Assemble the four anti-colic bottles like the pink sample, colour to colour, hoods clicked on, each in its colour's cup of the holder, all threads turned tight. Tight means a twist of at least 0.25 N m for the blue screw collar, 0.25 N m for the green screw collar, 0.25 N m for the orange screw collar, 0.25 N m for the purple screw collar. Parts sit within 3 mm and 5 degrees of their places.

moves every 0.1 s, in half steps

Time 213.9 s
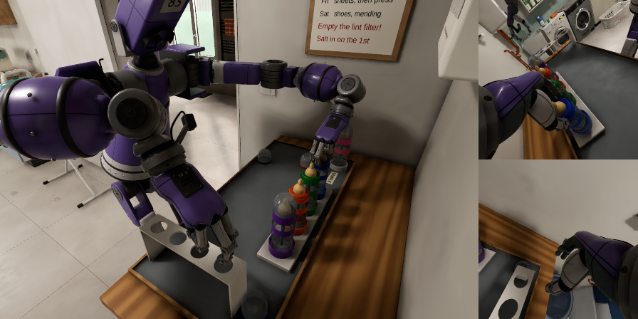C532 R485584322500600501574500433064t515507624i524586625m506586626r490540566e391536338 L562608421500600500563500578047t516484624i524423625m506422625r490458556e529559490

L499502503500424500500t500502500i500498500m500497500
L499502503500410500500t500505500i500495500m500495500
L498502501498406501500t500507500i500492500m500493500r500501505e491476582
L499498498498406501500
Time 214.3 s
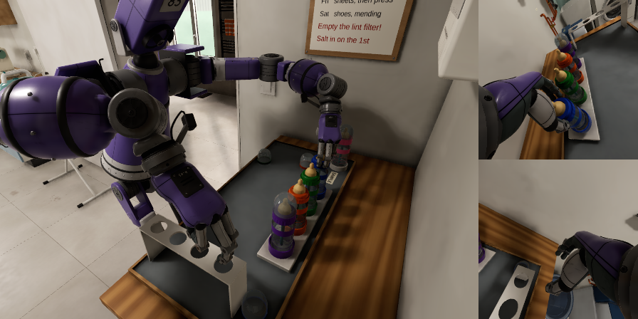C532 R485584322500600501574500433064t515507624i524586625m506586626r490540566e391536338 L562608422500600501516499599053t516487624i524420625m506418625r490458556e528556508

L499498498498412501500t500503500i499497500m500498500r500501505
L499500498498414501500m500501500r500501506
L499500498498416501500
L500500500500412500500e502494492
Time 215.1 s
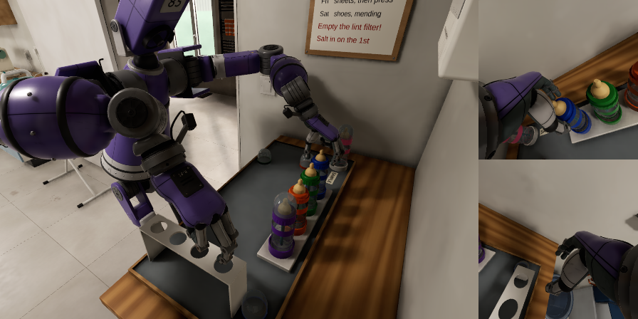C532 R485584322500600501574500433064t515507624i524586625m506586626r490540566e391536338 L561608421499600500406499534061t515492624i523415625m506415625r490460566e529549505

L502500499502398499500
L500500500502396499500e500490403
L500502500503396501500
L500500500503396501500e489500400
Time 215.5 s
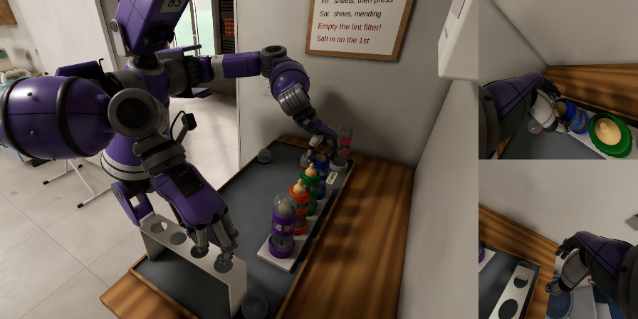C532 R485584322500600500574500433064t515507624i524586625m506586626r490540566e391536338 L562608421500600499407500462061t515492624i523415625m506415625r490460566e529548487

L497502499501398502500t500498500i500502500m500502500e483502406
L497502499501396502500i500501500m500501500e474486403
L497502499501398502500t500491500i500504500m500504500r500500499e466478403
L500498500502418499500t499496500r500500501
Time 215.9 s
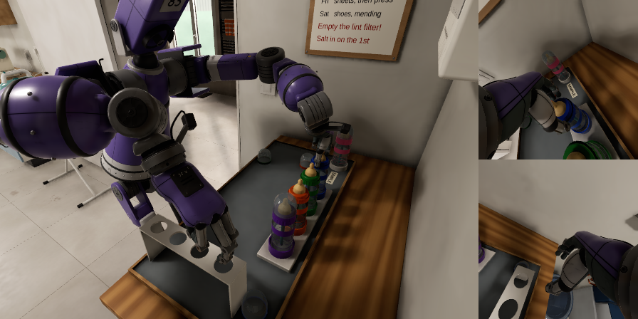C532 R485584322500600500574500433064t515507624i524586625m506586626r490540566e391536338 L561608421499600500456499410057t516489625i523417625m506417625r490460565e524546467

L502498499502446499500t500494500i500504500m500503500r500499500
L500500500500474500500t499500500i500501500r500500501
Lt500496500i500505500m500505500
L501500502500498500500t500496500
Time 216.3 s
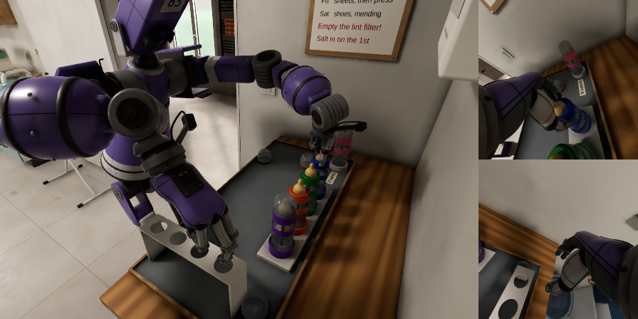C532 R485584322500600501574500433064t515507624i524586625m506586626r490540566e391536338 L562608421500600500480500402049t515485625i523420625m506420625r490460566e522548461

Li500505500m500505500
Lt500498500i500501500m500501500
L500500500500502500500t501489499i500504500m500504499r500500498
Lt501481496i500507499m500508498r500500497
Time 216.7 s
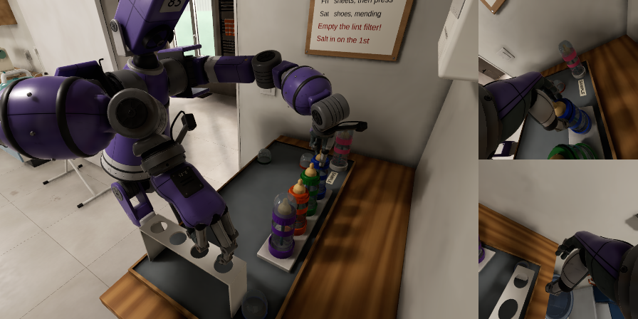C532 R485584322500600501574500433064t515507624i524586625m506586626r490540566e391536338 L562608421500600500480500402046t515484625i523423625m506422625r490460566e522548461

Lt502477495i499510498m500510497
Lt501477495i499512498m500512497r500500497
Lm500513497r500500497
hold
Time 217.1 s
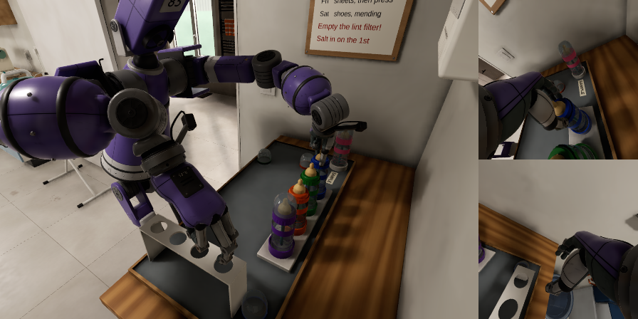C532 R485584322500600501574500433064t515507624i524586625m506586626r490540566e391536338 L562608421500600500480500402044t515482624i524424625m506422625r490460561e522548461

Lr500500497
L500502500500502500500
L500504500500524500500t502478495r500499497e505484516
L500508500500550500500
L500508500500576500500
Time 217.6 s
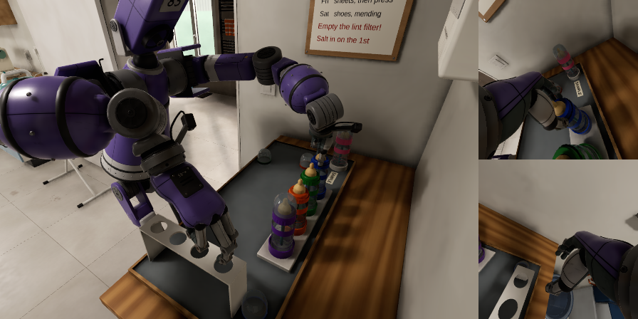C532 R485584322500600501574500433064t515507624i524586625m506586626r490540566e391536338 L562608421500600501464501407044t515482624i524424625m506422625r490459558e523545464

L500508500498592501500r500499498
L502508499498602501500e521470584
L500508500498604501500e517474589
L500508500499606503500r499499499e513482594
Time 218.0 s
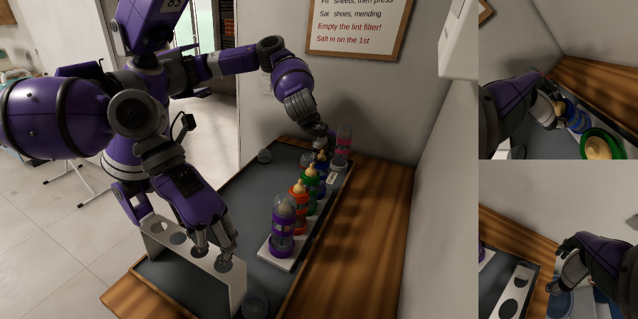C532 R485584322500600501574500433064t515507624i524586625m506586626r490540566e391536338 L562608421501600501413501451044t515482624i524424625m506423625r490458556e527539480

L500508500499604503500e508490594
L500508500498602501500e505502597
L498508501498604501500e501508594
L498508501499602503500e497512585
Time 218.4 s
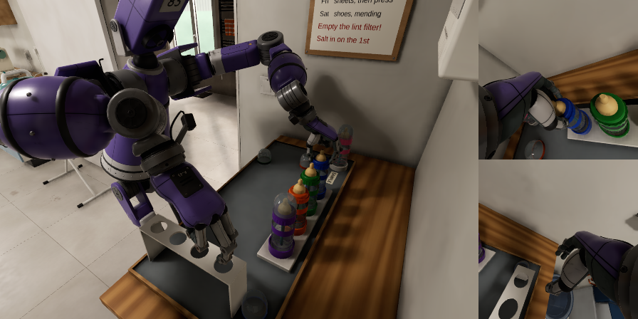C532 R485584322500600501574500433064t515507624i524586625m506586626r490540566e391536338 L562608421500600500402500521044t515482624i524424625m506423625r489457555e527538499

L501508502499604503500e495516574
L501508502498594501500e495518555
L501508502498584501500e497516535
L501508502500578500500
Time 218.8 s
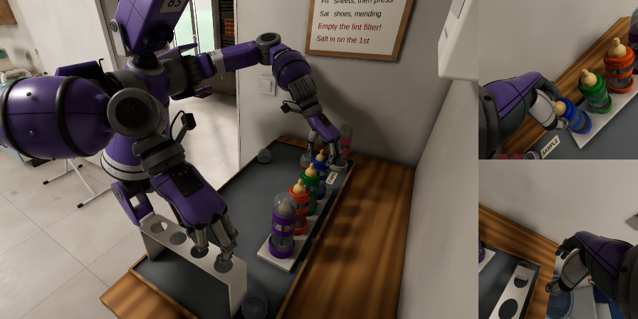C532 R485584322500600501574500433064t515507624i524586625m506586626r490540566e391536338 L561608421500600500437500577044t515482624i524424625m506423625r489457555e526541510

L501508502501576502500
L503508501501576502500e509562499
L503508501501582502500e510584489
L502508503501590502500e511576465
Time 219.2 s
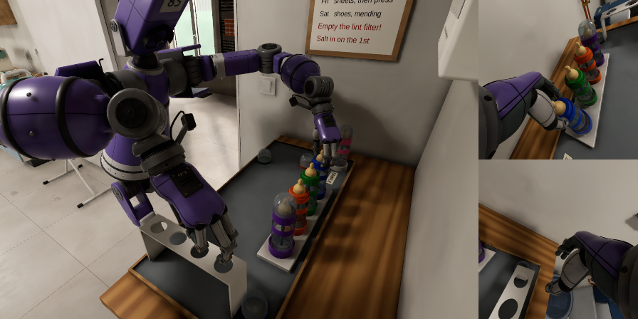C532 R485584322500600501574500433064t515507624i524586625m506586626r490540566e391536338 L562608421501600501487500599044t516482624i524424625m506423625r489457555e528551511

L499508503501596502500e511550439
L500508500501602502500e510530411
L500508500501594502500e506518399
L500508500501570502500e501508412
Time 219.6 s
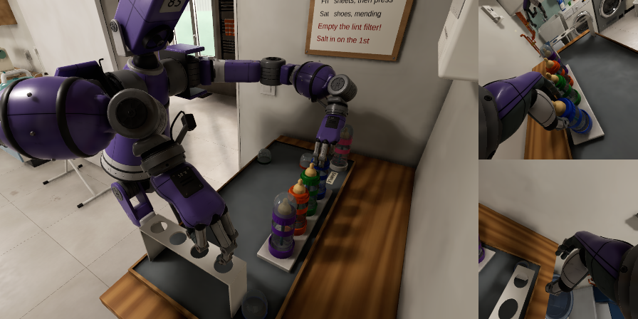C532 R485584322500600501574500433064t515507624i524586625m506586626r490540566e391536338 L562608421501600499551500586044t516482624i524424625m506423625r489457555e530559496

L498506501501544502500t500487498i499506499m500507499
L500502500503520501500t500499500i500501500m500501500
L500500500503494501500t500501500i500499500m500499500
L501500502503464501500t500501500i500498500m500498500
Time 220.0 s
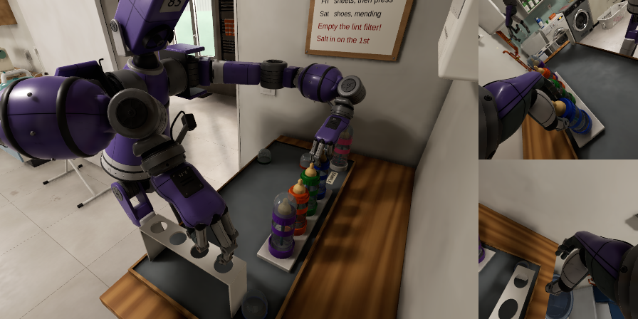C532 R485584322500600501574500433064t515507624i524586625m506586626r490540566e391536338 L562608421500600500567500574045t516484625i524424625m506423625r489457555e529559489

L501502502500436500500t500501500i500498500m500497500
L501502502500416500500t500502500i500497500m500497500e496488595
L499500503500406500500t500508500i500492500m500492500r500501503
L498500501500406500500i500492500m500492500r501502506
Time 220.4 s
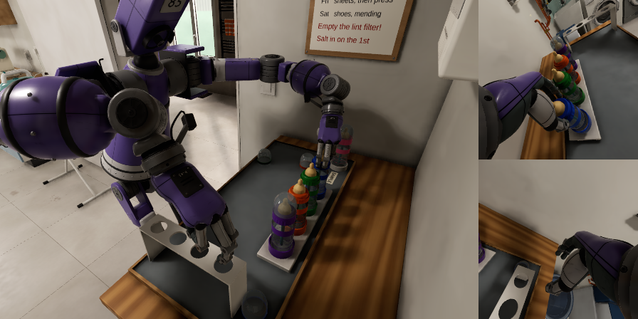C532 R485584322500600501574500433064t515507624i524586625m506586626r490540566e391536338 L562609422500600501516499599053t516487625i524419625m506418625r489457556e529556506

L499498498499412498500t499505500i500496500m500496500r501503507
L499500498498416501500t499501500m500501500r501502506e492464529
L499500498498416501500r500500505
L499500498500414500500
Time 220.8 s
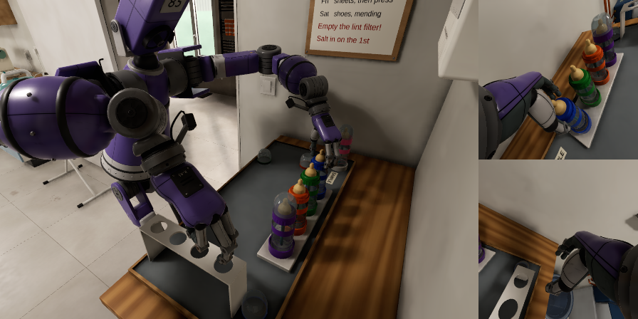C532 R485584322500600501574500433064t515507624i524586625m506586626r490540566e391536338 L562608422500600501456499590062t515492625i524415625m506415625r490460564e527550513

L500500500500412500500
L502500499499404498500r500500501
L502500499499402498500
L501500497500398500500
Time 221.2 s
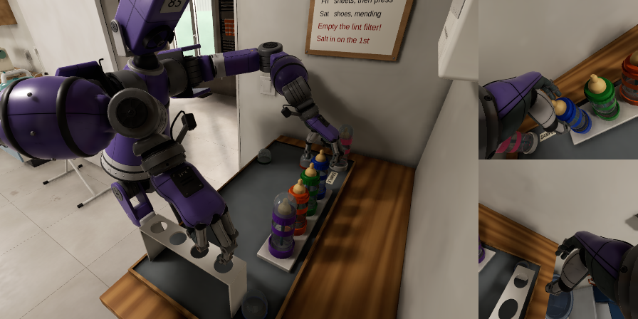C532 R485584322500600501574500433064t515507624i524586625m506586626r490540566e391536338 L561608422500600500410500544061t515492625i524415625m506415625r490460566e528547507

L502500499500398500500
L502500499502396499500
L502500499502396499500e498504404
L499502498501398502500
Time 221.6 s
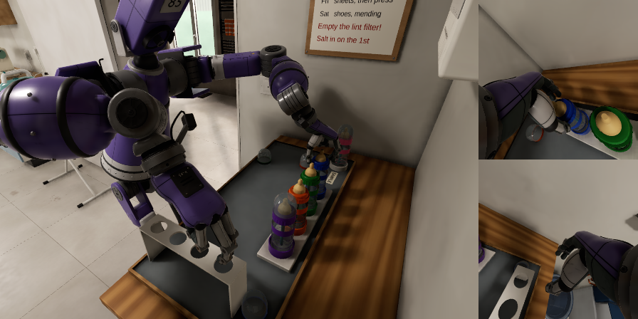C532 R485584322500600500574500433064t515507624i524586625m506586626r490540566e391536338 L562608421500600500403500474061t515492625i524415625m506415625r490460566e529548490

L499500498501396502500e486508404
L497504499501396502500t500496500i500505500m500504500e480496401
L498502501503396501500e470476401
L500500500502410499500t500496500e468480413
